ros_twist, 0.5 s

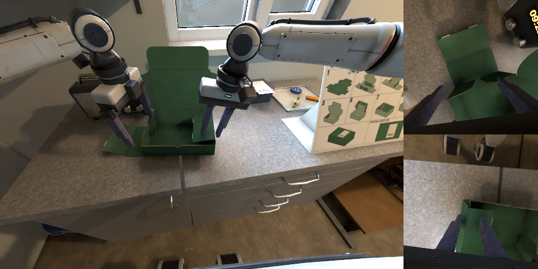R 464 -62 81, 2 21 -98, 2 98 21, 40. L 497 167 92, 5 -1 -100, 96 -27 5, 124. Base. Head -5 47. Camera 149 -7 410, 68 -6 -73, -8 -100 0

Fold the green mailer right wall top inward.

right_twist: {linear: {x: 0.000, y: 0.000, z: 0.000}, angular: {x: 0.00, y: 0.00, z: 0.00}}
right_gripper: {position: 0.040}
left_twist: {linear: {x: -0.021, y: -0.003, z: -0.036}, angular: {x: 0.00, y: 0.01, z: 0.05}}
left_gripper: {position: 0.127}
cmd_vel: {linear: {x: 0.000, y: 0.000}, angular: {z: 0.000}}
head: {pan: 0.00, tilt: 0.00}
